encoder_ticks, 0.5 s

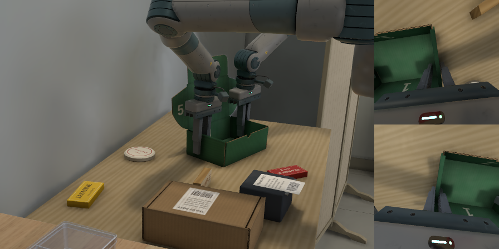R joints 90 23 -123 99 -99 59 -100, 577 -127 36, 3 -4 -100, 3 100 -4, 10. L joints 90 20 -124 96 -97 57 -102, 584 99 32, 3 2 -100, 2 100 2, 26. Torso joints 766. Base. Camera -303 1220 573, 61 -73 -31, -76 -65 3
3071,2314,643,3176,926,2716,915,10,3070,2274,637,3143,947,2694,886,26,766,0,0,2048

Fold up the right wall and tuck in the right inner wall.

3063,2330,647,3181,917,2697,910,0,3070,2274,638,3141,949,2695,884,26,766,0,0,2049
